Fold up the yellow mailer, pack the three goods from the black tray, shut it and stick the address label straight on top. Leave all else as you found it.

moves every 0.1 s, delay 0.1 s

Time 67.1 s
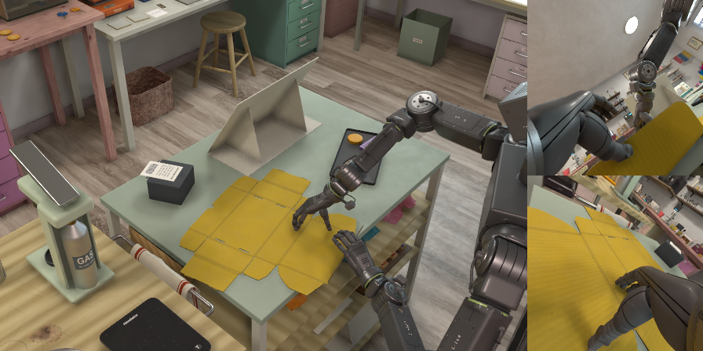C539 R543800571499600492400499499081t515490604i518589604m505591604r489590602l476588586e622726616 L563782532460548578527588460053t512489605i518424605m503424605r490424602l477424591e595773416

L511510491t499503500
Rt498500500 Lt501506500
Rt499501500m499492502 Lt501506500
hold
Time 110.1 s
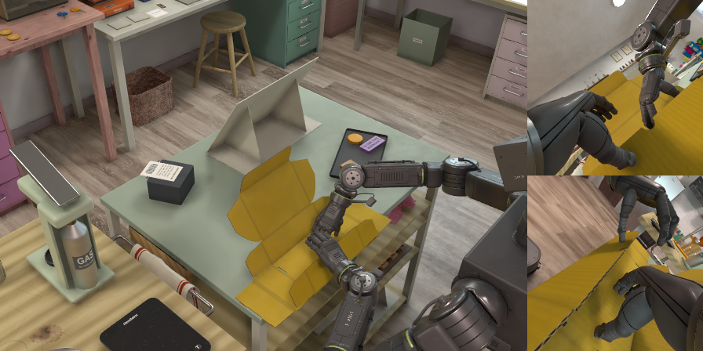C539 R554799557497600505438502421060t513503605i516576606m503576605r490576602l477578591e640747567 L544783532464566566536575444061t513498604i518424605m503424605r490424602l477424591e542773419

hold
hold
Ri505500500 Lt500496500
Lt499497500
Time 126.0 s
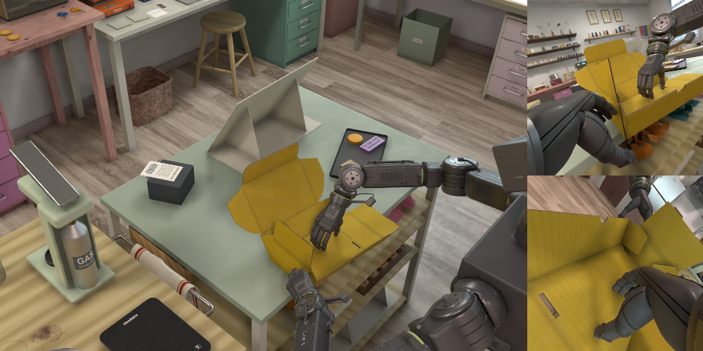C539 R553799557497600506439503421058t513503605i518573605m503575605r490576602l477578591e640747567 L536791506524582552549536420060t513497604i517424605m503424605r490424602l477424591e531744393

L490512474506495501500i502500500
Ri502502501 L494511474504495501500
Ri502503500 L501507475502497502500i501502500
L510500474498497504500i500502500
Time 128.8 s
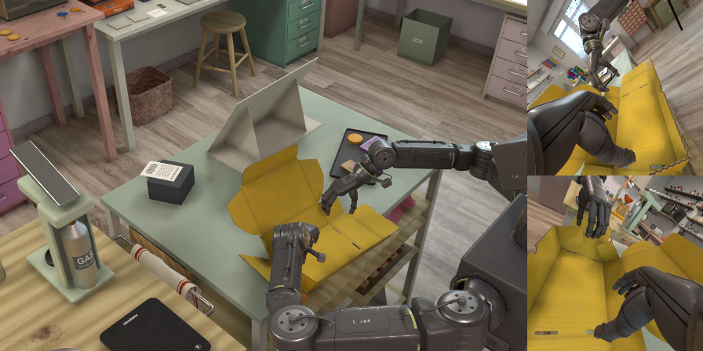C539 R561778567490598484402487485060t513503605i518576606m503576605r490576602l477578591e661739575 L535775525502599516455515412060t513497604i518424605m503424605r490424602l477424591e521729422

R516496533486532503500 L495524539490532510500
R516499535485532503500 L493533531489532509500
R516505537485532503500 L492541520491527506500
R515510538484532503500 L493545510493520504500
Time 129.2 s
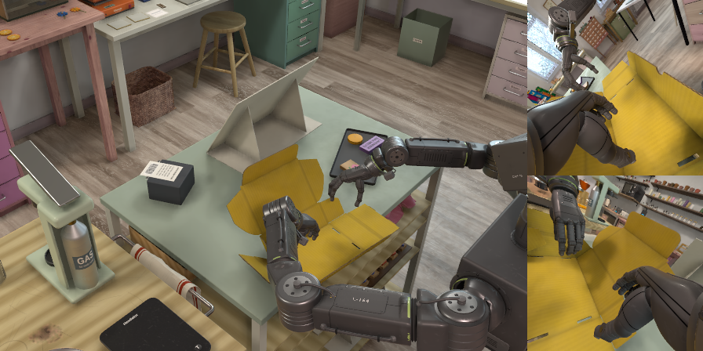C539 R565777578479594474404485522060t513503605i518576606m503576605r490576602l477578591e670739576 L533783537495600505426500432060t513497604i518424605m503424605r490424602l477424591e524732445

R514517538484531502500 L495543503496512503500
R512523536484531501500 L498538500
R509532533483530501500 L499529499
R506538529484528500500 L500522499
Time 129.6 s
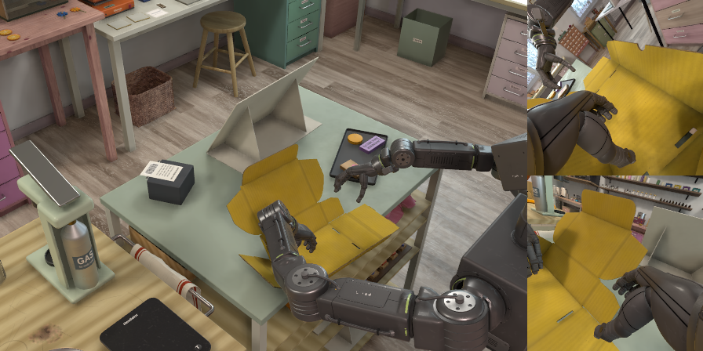C539 R569782589467588467417490555060t513503605i518576606m503576605r490576602l477578591e676741575 L531796539493600501418495443060t513497604i518424605m503424605r490424602l477424591e530738456

R503535522487522500500 L500515499
R502527514491515499500 L500511498
R500516507495509500500 L500509498
Li499500501
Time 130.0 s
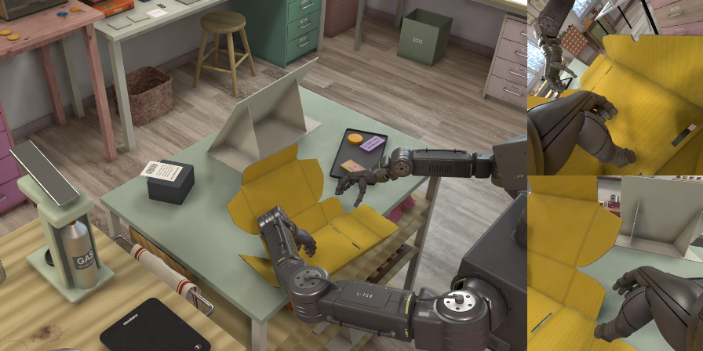C539 R570792596459583463432499573060t513503605i518576606m503576605r490576602l477578591e676745574 L531799539493600502418496443060t513497604i518424605m503424605r490424602l477424591e531741457

R499504501
hold
hold
hold
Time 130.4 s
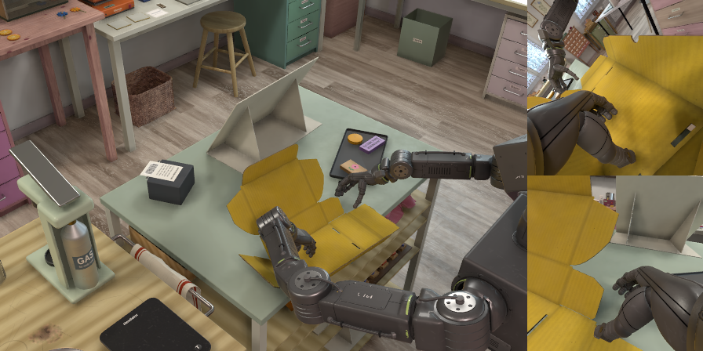C539 R570794597458583463434499575060t513503605i518576606m503576605r490576602l477578591e675746573 L531799539495600503418497444060t513497604i517424605m503424605r490424602l477424591e532741457

hold
hold
R499499499
R498500499
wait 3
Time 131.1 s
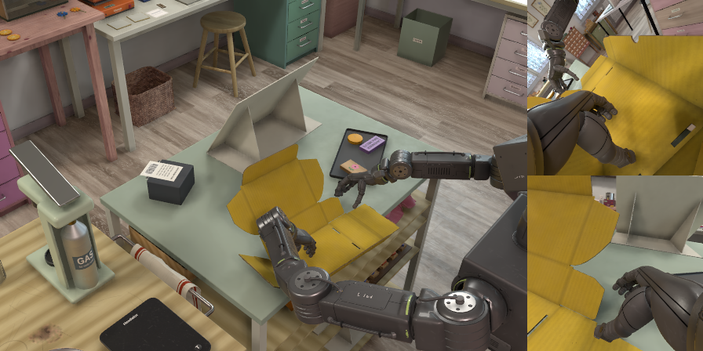C539 R570794596458583463434499575060t513503605i518576606m503576605r490576602l477578591e675746573 L531799539495600503417497444060t513497604i517425605m503424605r490424602l477424591e532741457

R492501496500497499500e491498501
R485503492500495499500
R480504489501493499500 L499509499
R482503487501493499500 Li500499500
R492498486501493500500
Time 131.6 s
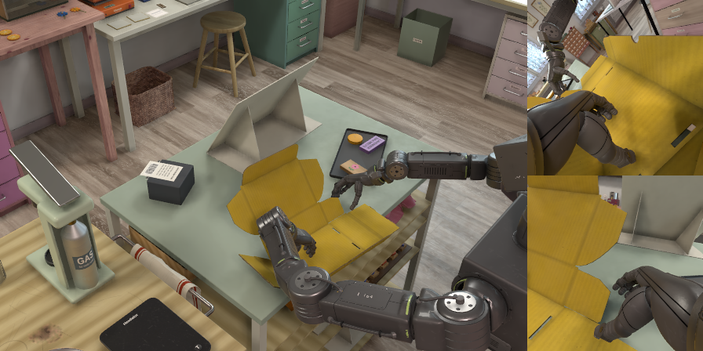C539 R566794595460583462431500572060t513503605i518576606m503576605r490576602l477578591e671746573 L531799539495600503417497444060t513497604i517425605m503424605r490424602l477424591e532741457

R504492485501493501500
R515486482501492502500 Li500500501m500501500
R520483477502490502500
R518482468503489502500
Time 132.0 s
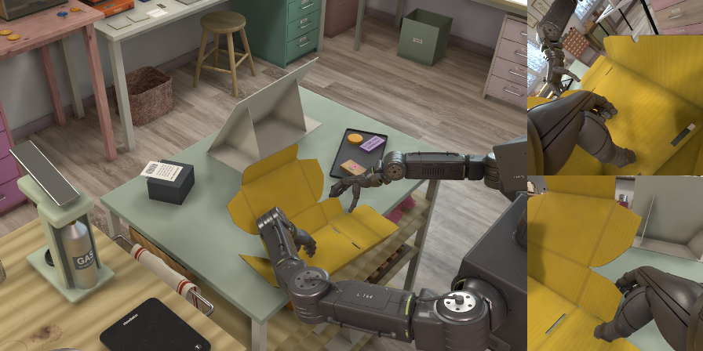C539 R566793590462584460425498567060t513503605i518576606m503576605r490576602l477578591e672746574 L531799539495600503417497444060t513497604i518424605m504424605r490424602l477424591e532741457

R512483460504487502500
R502488456505487503500
R491493457506487503500i501498500
R479500462505490504500
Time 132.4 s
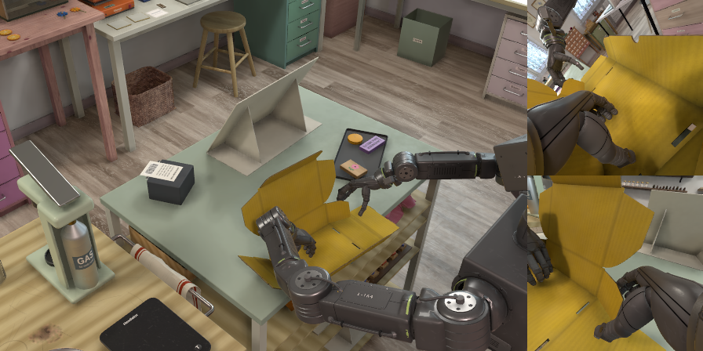C539 R570788579465584459418494557060t513503605i517577605m503576605r490576602l477578591e678744574 L531799539495600503417497444060t513497604i518425606m504425605r490424602l477424591e532741457

R470506469503493505500e476511498 Li500499500
R469510478502496506500
R473511487501498505500
R482508493501499504500
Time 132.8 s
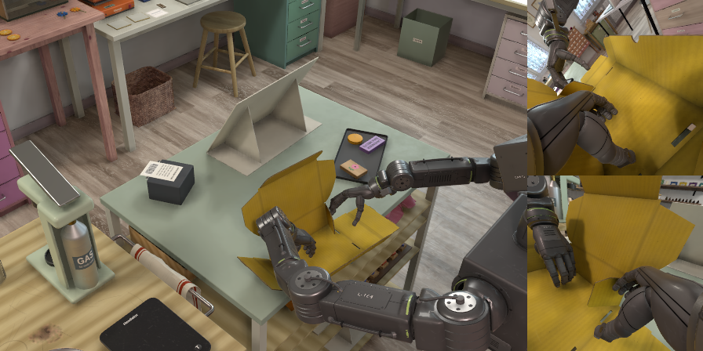C539 R563789569465585460414487549059t513503605i518574605m503576605r490576602l477578591e673747573 L531799539495600503417497444060t513497604i518424605m504425605r490424602l477424591e532741457

R492503498i500501500
R504494504501500500500
R514486511501501498500i500502499
R520482517501502496500
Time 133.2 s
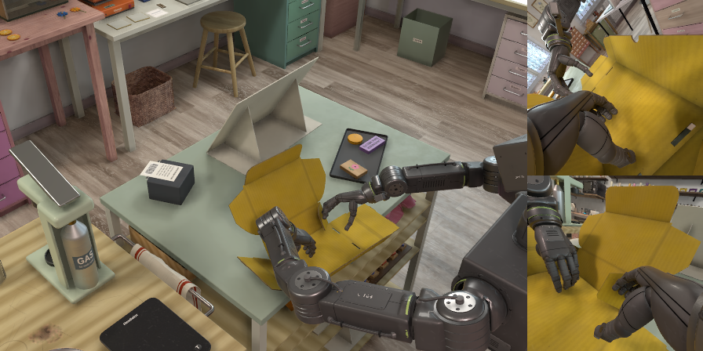C539 R559790568463584460414484548059t513503605i518574605m503576605r490576602l477578591e670749573 L531799539495600503417498444060t513497604i518424605m503425605r490424602l477424591e532741457

R521482519501502496500i500502500
R519484514502500496500
R519485506503498496500
R522481495504496496500
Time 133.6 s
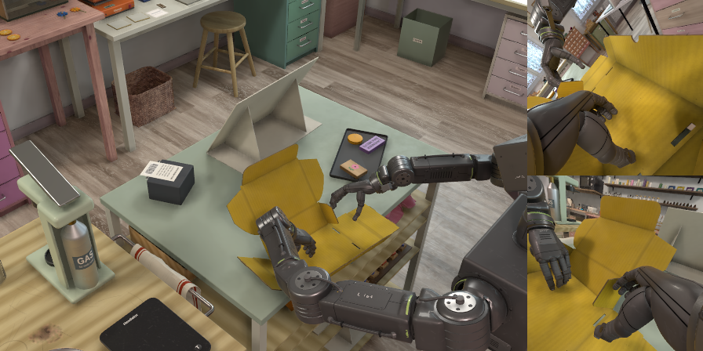C539 R565785573465586462414487549060t513503605i518576605m503576605r490576602l476578591e675744574 L531799539495600503418497444060t513497604i518424605m503425605r490424602l477424591e532741457

R526477487505494495500i500499500
R528476484506494495500
R527480483505494496500 Li499500500
R526489481
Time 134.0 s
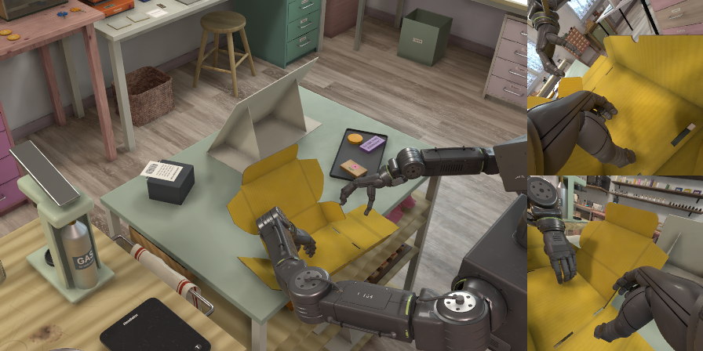C539 R573778571471589465411488545060t513503605i518576605m503576605r490576602l477578591e681739574 L531799539495600503417497444060t513497604i518424605m503425605r490424602l477424591e532741457

R528498478501498499500 Li499500501
R534506472499500500500
R542511465498502500500
R549513460497503500500
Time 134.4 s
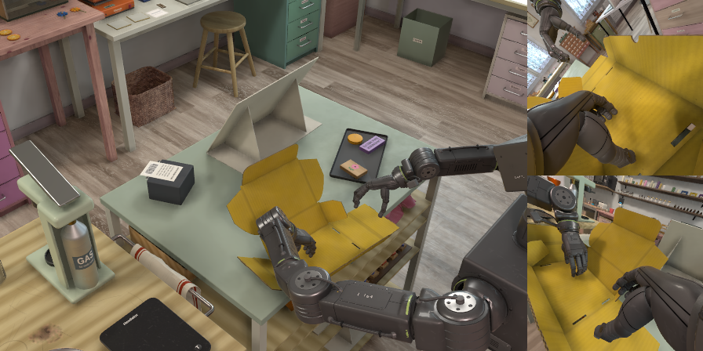C539 R582776564473591467410489542060t513503605i518576605m503576605r490576602l477578591e690737573 L531799539495600503417497444060t513497604i518424605m503425605r490424602l477424591e532741457

R550514458
R538510468498501500500
R522506480
R509503491499500500500
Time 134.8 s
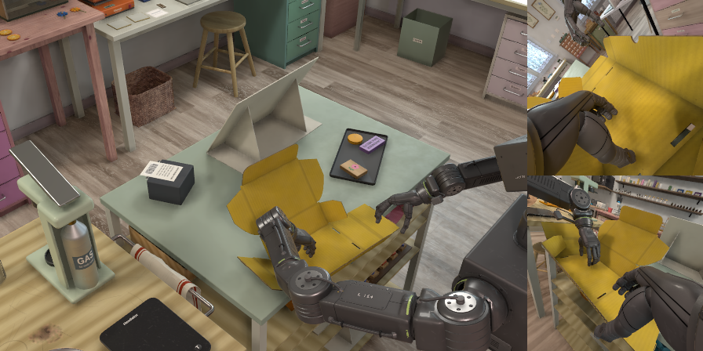C539 R596780552472590466411489545060t513503605i518576605m503576605r490576602l477578591e703733569 L531799539495600503417497444060t513497604i517425606m503425605r490424602l477424591e532741457

hold
hold
Li500500499
R502501498
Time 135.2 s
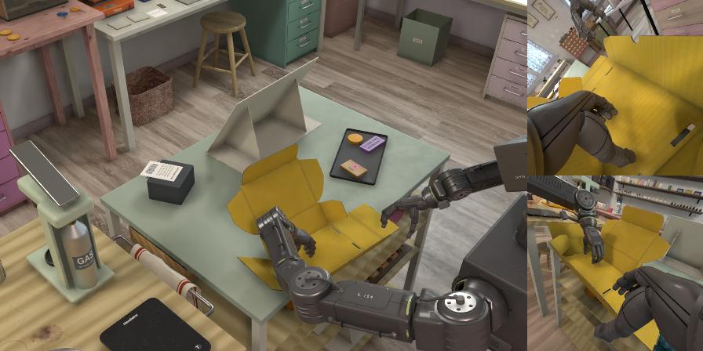C539 R599781550472589465411489545060t513503605i518576605m503576605r490576602l477578591e705732568 L531799539495600503417498444060t513497604i517425606m503425605r490424602l477424591e532741458

R513504490499501500500
R524508480499502500500
R528509477 Li500500501m500499501
R525510478499501500500
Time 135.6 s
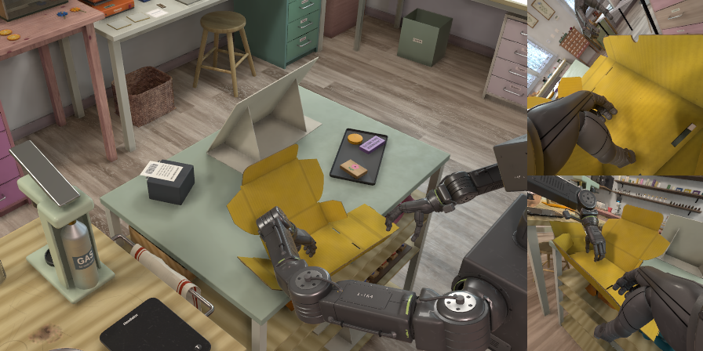C539 R603782547471589465412489546060t513503605i518576605m503576605r490576602l477578591e707731567 L531799539495600503417497444059t513497604i518424604m504425605r490424602l477424591e532741458

R516515485498501498500
R509522491498501495500 Li500500501
R504529494498501493500
R502532496499502492500 Lm499499501
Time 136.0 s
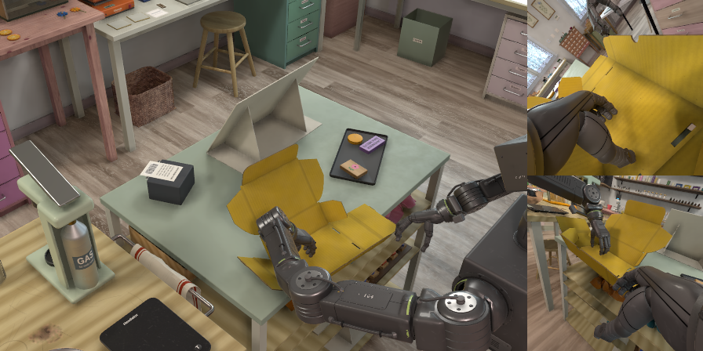C539 R608787542473589464412492547060t513503605i518576605m503576605r490576602l477578591e711729565 L531799539495600503418497444060t513497604i518424605m504425605r490424602l477424591e532741458

R500527499500502493500
R497518502500502495500 Lm499498501
R492506508502502496500
R487496515504503498500e489502506
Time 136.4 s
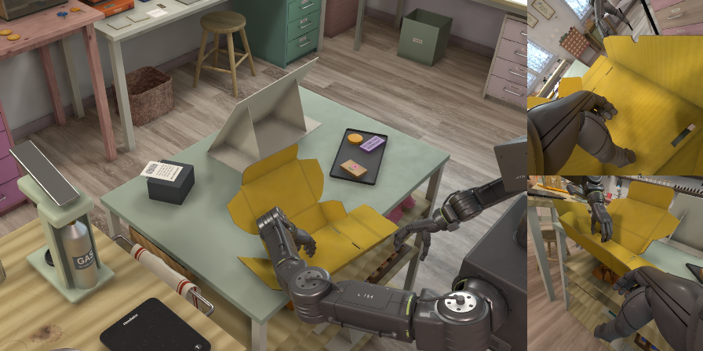C539 R608795542478591464413499549060t513503605i518576605m503576605r490576602l477578591e708734566 L531799539495600503417497444060t513497604i518424605m503425605r490424602l477424591e532741457

R482489521506504499500 Lm499498500
R477486525507504499500
R470485526507503499500
R462485523507501499500
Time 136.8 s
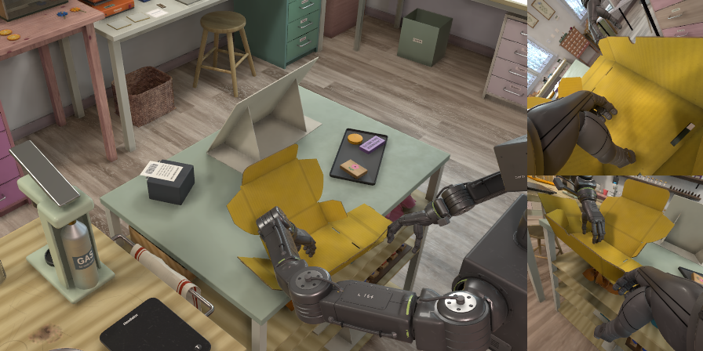C539 R603792549479593470415497552060t513503605i518576605m503576605r490576602l477578591e704735568 L531799539495600503417497444060t513497604i517424605m503424605r490424602l477424591e532741457

R455487516508500499500
R451490505508499500500
R453495491507495501500
R459499480507492502500i500501500 Lm500499501
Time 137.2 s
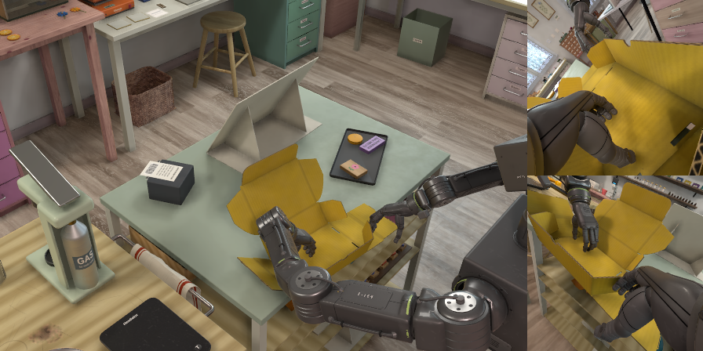C539 R590789554480595477415494552059t513503605i518574605m503576605r490576602l476578591e693740571 L531799539495600503418497444060t513497604i517424605m503424605r490424602l477424591e532741457

R469502473506489503500i500502500
R479505471505489503500
R488504478503491503500 L500509498m501499500
R495502488i501502500
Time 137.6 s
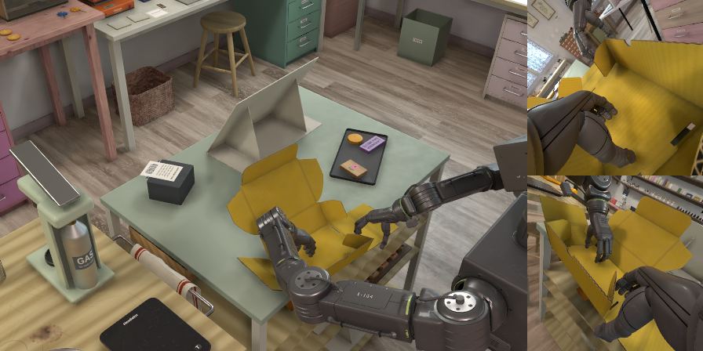C539 R580789546480596481410489542059t513503605i517575605m503576605r490576602l477578591e681746572 L531799539495600503418497444060t513497604i517424605m503424605r490424602l477424591e532741457

R501497501502498502500
R507492512504501503500
R514488519506502504500 Li501501501
R519487521506502505500
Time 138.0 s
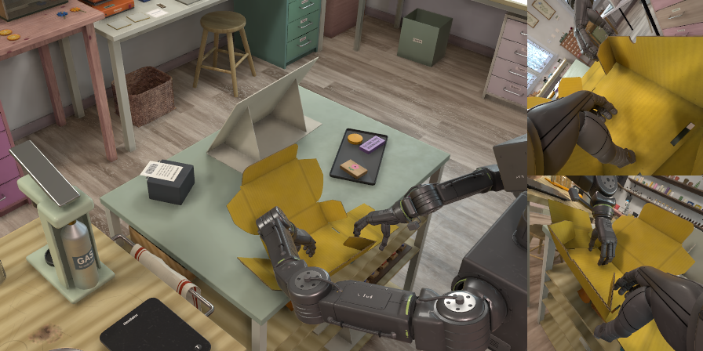C539 R580788547477596483409485539060t513503605i518576605m503576605r490576602l477578591e681747572 L531799539495600503418498443060t513497604i517424605m503424605r490424602l477424591e532741457

R517485518506503504500
R511483514506503503500
R504478511506505502500i500499500 Lm500501500
R499475509506506502500e498491503 Li501501500
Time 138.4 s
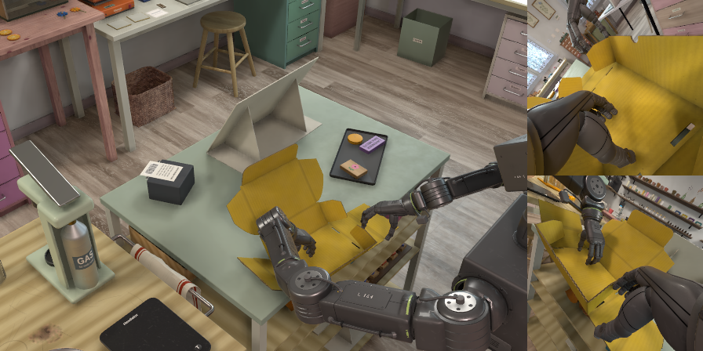C539 R585784552473596491411479541060t513503605i518577605m503576605r490576602l477578591e689743572 L531799539495600503418497443060t513497604i517424606m504423605r490424602l477424591e532741457

R497480505505505501500
R498487503
Lm499500500
hold
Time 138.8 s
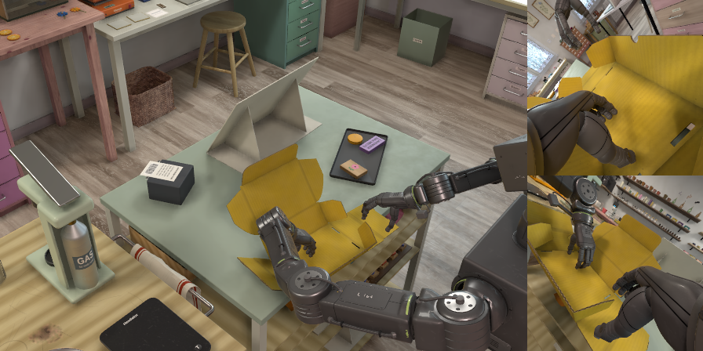C539 R585778554471596497414476544060t513503605i518576605m503576605r490576602l477578591e688741573 L531799539495600503418498443060t513497604i517424605m504424605r490424602l477424591e532741457

hold
hold
R499507512497501505500
R502516524495502509500
R512527531495506513500 Li501502501
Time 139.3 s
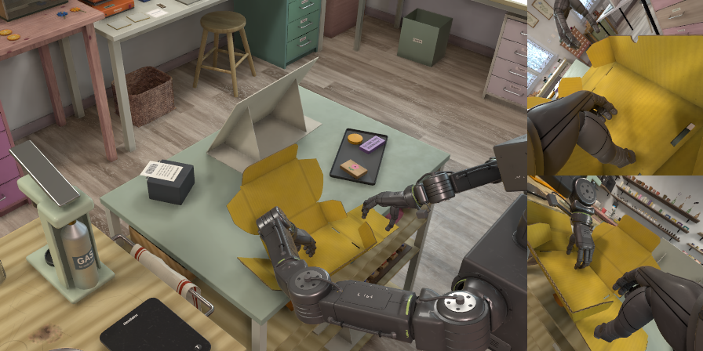C539 R585778555471596497414475544060t513503605i518576605m503576605r490576602l477578591e689740572 L531799539495600503418497443060t513497604i517424605m503424605r490424602l477424591e532741457

R524533526496510515500
R536530505500512513500
R542523482503512509500
R538515469504511507500
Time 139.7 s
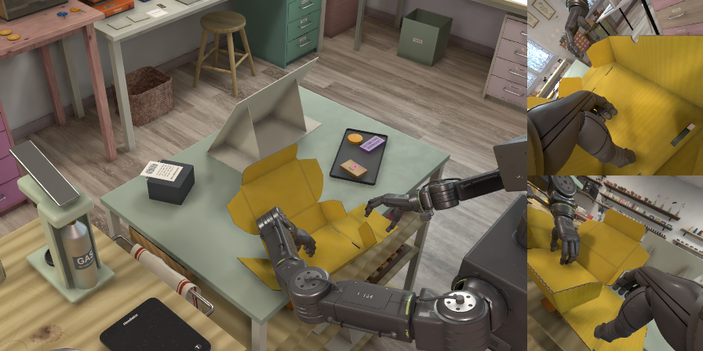C539 R590786563457590496422465553060t513503605i518576605m503576605r490576602l476578591e699741568 L531799539495600503418498443060t513497604i517424605m503424605r490424602l477424591e532741457

R529513468504510507500
R518523473504511510500
R510535479504513514500e500538483
R505541483504513516500
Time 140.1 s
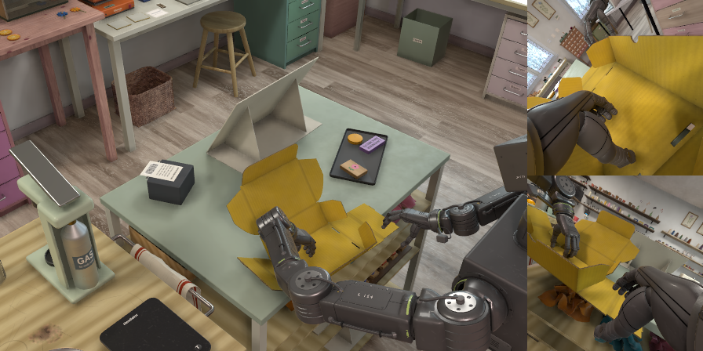C539 R600792554450586505432457559060t513503605i518576605m503576605r490576602l477578591e706744563 L531799539495600503418497443060t513497604i517424606m503424605r490424602l477424591e532741457

R502541486504512516500 Li502502500
R497540491503510515500
R492538498502509514500
R488534504501508512500
